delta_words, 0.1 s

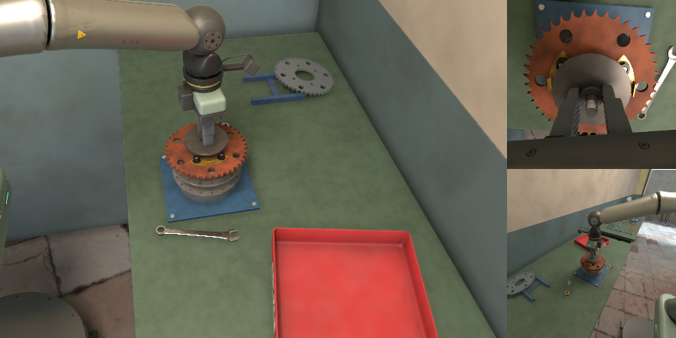R -64 635 692, 0 100 0, 36 0 -93, 23. Camera 777, 3 73 69, 100 -4 0

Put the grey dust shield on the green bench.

R up 25 tipaway 0 close 23
